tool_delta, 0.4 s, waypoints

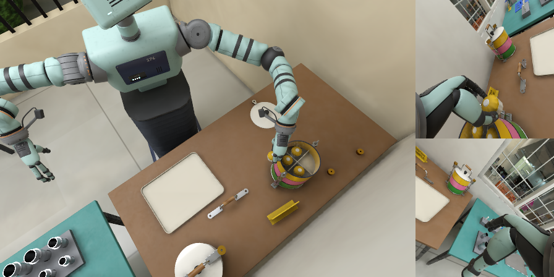R -549 686 245, 0 100 0, 36 0 -93, 81, tips 13 -10 103, 18 89 104, 3 90 105. L 192 789 299, 0 100 0, 10 0 99, 19, tips 13 -17 104, 13 -61 105, 5 -37 55. Base. Camera 1020, -5 90 43, 100 6 0

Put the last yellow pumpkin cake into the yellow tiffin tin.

R500500500500500500500 L404513482500500498485t500496499i500505499m500500500 B500500500
